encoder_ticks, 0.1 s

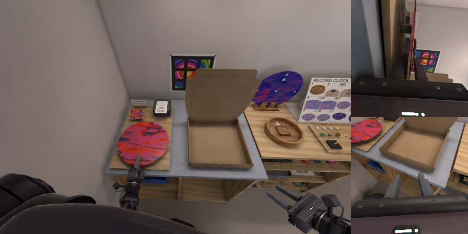R joints 3 102 -64 122 18 13 58, 368 -289 1002, 58 58 -57, 71 -71 0, 38. L joints -26 7 -9 72 34 38 115, 396 315 838, 97 26 0, 0 0 100, 20. Torso joints 871. Base. Head 17 49. Camera 127 21 1580, 63 20 -75, 30 -95 0
2079,3208,1315,3442,2249,2198,2710,38,1747,2125,1945,2873,2435,2484,3355,20,871,0,0,2048,2244,2603

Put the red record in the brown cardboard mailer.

2079,3208,1315,3441,2249,2198,2710,38,1747,2125,1945,2874,2435,2481,3354,0,871,0,0,2048,2245,2603
